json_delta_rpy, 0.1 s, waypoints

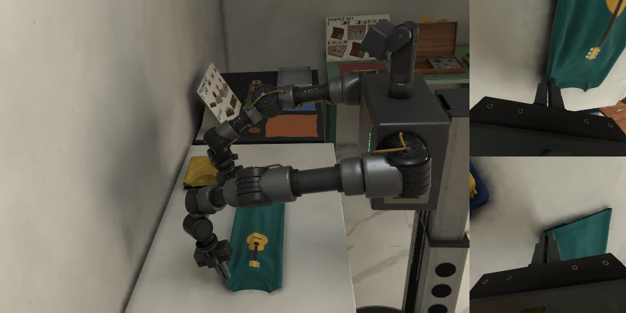R 565 -277 33, -32 0 -95, -95 0 32, 5. L 567 163 32, -32 0 -95, -95 1 32, 5. Base. Camera 323 1253 1112, 14 -85 -50, -99 -11 -8

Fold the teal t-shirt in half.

{"right": {"position": {"x": 6.8, "y": -0.2, "z": -7.2}, "grip": 0.06}, "left": {"position": {"x": 6.1, "y": 0.4, "z": -7.3}, "rotation": {"roll": 0.0, "pitch": 0.3, "yaw": 0.0}, "grip": 0.06}}
